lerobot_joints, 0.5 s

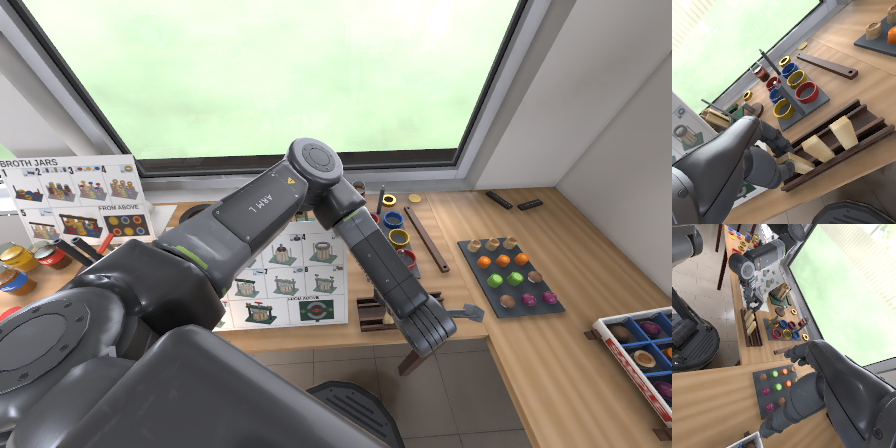R joints -47 118 44 75 145 -81 -79, 448 -400 385, 0 0 -100, 17 99 0, 96, tips 15 -12 123, 21 106 124, 4 106 125, -13 107 122, -28 104 102. L joints 85 5 -119 114 52 -97 150, 339 16 109, 0 0 -100, -85 -53 0, 7, tips 15 -36 124, 24 -57 126, 6 -58 125, -10 -40 63, -21 -39 57. Torso joints 375. Base. Head 27 48. Camera 63 33 685, 59 31 -75, 46 -89 0
{"right_j1.pos": -46.7, "right_j2.pos": 117.6, "right_j3.pos": 44.2, "right_j4.pos": 74.6, "right_j5.pos": 145.5, "right_j6.pos": -80.9, "right_j7.pos": -79.1, "right_grip.pos": 100, "right_thumb_x.pos": 15.0, "right_thumb_y.pos": -12.0, "right_thumb_z.pos": 123.1, "right_index_x.pos": 21.1, "right_index_y.pos": 105.6, "right_index_z.pos": 124.2, "right_middle_x.pos": 4.0, "right_middle_y.pos": 106.3, "right_middle_z.pos": 125.3, "right_ring_x.pos": -12.5, "right_ring_y.pos": 106.7, "right_ring_z.pos": 121.6, "right_little_x.pos": -28.1, "right_little_y.pos": 104.4, "right_little_z.pos": 102.2, "left_j1.pos": 84.7, "left_j2.pos": 4.6, "left_j3.pos": -119.3, "left_j4.pos": 113.5, "left_j5.pos": 52.1, "left_j6.pos": -97.1, "left_j7.pos": 149.9, "left_grip.pos": 8, "left_thumb_x.pos": 15.0, "left_thumb_y.pos": -35.6, "left_thumb_z.pos": 124.1, "left_index_x.pos": 23.9, "left_index_y.pos": -57.3, "left_index_z.pos": 125.8, "left_middle_x.pos": 6.1, "left_middle_y.pos": -58.5, "left_middle_z.pos": 125.0, "left_ring_x.pos": -9.9, "left_ring_y.pos": -40.0, "left_ring_z.pos": 63.0, "left_little_x.pos": -21.0, "left_little_y.pos": -39.4, "left_little_z.pos": 56.8, "t1.pos": 375.2, "forward.pos": 0.0, "left.pos": 0.0, "turn_left.pos": 0.0, "pan.pos": 27.2, "tilt.pos": 48.1}

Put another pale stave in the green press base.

{"right_j1.pos": -46.5, "right_j2.pos": 117.6, "right_j3.pos": 44.2, "right_j4.pos": 74.6, "right_j5.pos": 145.5, "right_j6.pos": -81.1, "right_j7.pos": -78.9, "right_grip.pos": 100, "right_thumb_x.pos": 14.9, "right_thumb_y.pos": -12.0, "right_thumb_z.pos": 123.1, "right_index_x.pos": 21.1, "right_index_y.pos": 105.6, "right_index_z.pos": 124.3, "right_middle_x.pos": 3.9, "right_middle_y.pos": 106.3, "right_middle_z.pos": 125.3, "right_ring_x.pos": -12.6, "right_ring_y.pos": 106.7, "right_ring_z.pos": 121.6, "right_little_x.pos": -28.2, "right_little_y.pos": 104.3, "right_little_z.pos": 102.2, "left_j1.pos": 90.7, "left_j2.pos": 8.3, "left_j3.pos": -115.2, "left_j4.pos": 119.2, "left_j5.pos": 55.5, "left_j6.pos": -97.9, "left_j7.pos": 144.9, "left_grip.pos": 0, "left_thumb_x.pos": 16.9, "left_thumb_y.pos": -50.4, "left_thumb_z.pos": 119.0, "left_index_x.pos": 21.9, "left_index_y.pos": -48.1, "left_index_z.pos": 122.7, "left_middle_x.pos": 5.8, "left_middle_y.pos": -52.7, "left_middle_z.pos": 122.7, "left_ring_x.pos": -9.9, "left_ring_y.pos": -41.1, "left_ring_z.pos": 57.8, "left_little_x.pos": -20.9, "left_little_y.pos": -39.8, "left_little_z.pos": 53.8, "t1.pos": 374.0, "forward.pos": 0.1, "left.pos": -0.2, "turn_left.pos": 0.0, "pan.pos": 27.1, "tilt.pos": 48.1}
